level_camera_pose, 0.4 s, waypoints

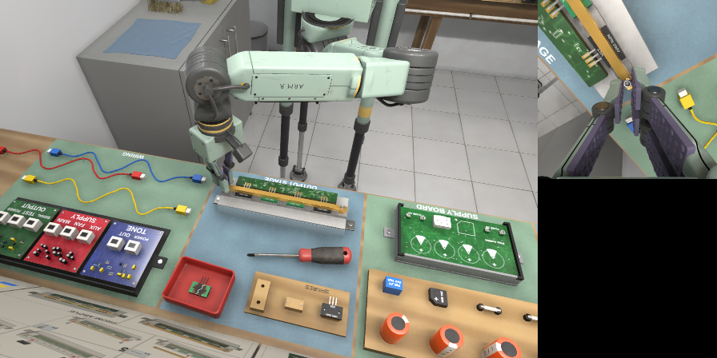R -99 546 477, 0 100 0, -72 0 -70, 8. Camera 622, -1 75 66, 100 1 0
R475636369500600500428500430008

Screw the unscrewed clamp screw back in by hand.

R477636370500600500402500521000
